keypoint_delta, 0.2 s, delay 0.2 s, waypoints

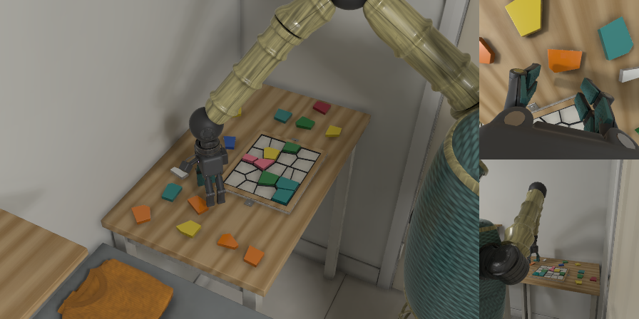R -88 1123 1149, 1 100 0, -34 0 94, 74. Base. Camera 1173, 0 66 75, 100 1 0

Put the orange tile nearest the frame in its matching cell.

R459508482517500509479500491 B500500501
